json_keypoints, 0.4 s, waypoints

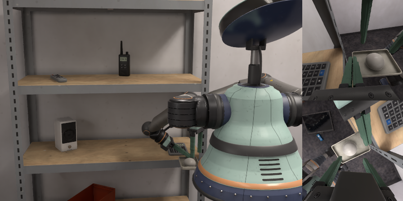R 422 82 73, 0 1 -100, 78 -62 0, 68. L 496 100 33, -9 -81 -57, -99 10 2, 2. Camera -1045 480 619, 97 -13 -20, -13 -99 1
{"right": {"points": [422.3, 81.1, 193.1, 387.6, 109.0, 73.3, 456.5, 54.4, 72.9]}, "left": {"points": [506.5, 198.2, 102.0, 484.8, 101.5, 33.4, 506.5, 99.4, 33.0]}}

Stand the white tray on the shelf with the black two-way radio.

{"right": {"points": [420.9, 78.8, 194.0, 382.5, 110.0, 74.2, 459.4, 49.0, 73.9]}, "left": {"points": [486.8, 285.7, 130.8, 491.8, 186.6, 62.6, 511.5, 189.8, 62.3]}}
